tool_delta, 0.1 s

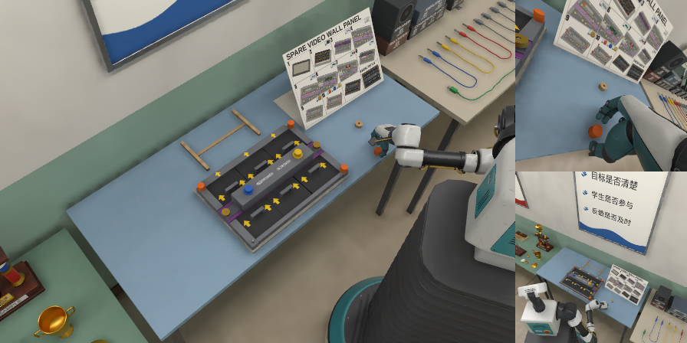R 423 1339 1021, 0 100 0, -19 0 98, 40, tips 15 19 124, 24 75 125, 6 75 125, -10 40 66, -21 39 59. Base. Camera 1367, -1 82 57, 100 1 0

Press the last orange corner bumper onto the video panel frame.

R500499507500500500501t501500500m500500500r500500500l500500500 B500500500
